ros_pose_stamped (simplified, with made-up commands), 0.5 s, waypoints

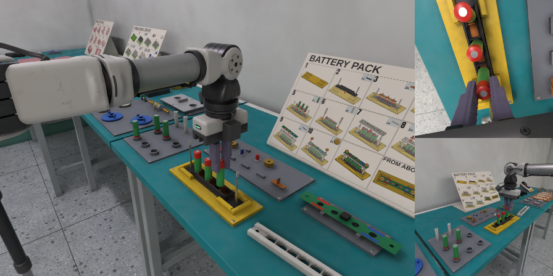R 709 -204 79, 0 -1 -100, 96 29 0, 17. Base. Camera 506 -689 409, 30 84 -45, 94 -34 -1
pose: {position: {x: 0.7089, y: -0.2040, z: 0.0787}, orientation: {x: 0.597, y: 0.802, z: -0.004, w: 0.004}}
gripper: {position: 0.0172}
base: {forward: 0.0000, left: 0.0000, turn_left: 0.000}

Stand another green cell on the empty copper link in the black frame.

pose: {position: {x: 0.7088, y: -0.2041, z: 0.0666}, orientation: {x: 0.599, y: 0.800, z: -0.002, w: 0.003}}
gripper: {position: 0.0123}
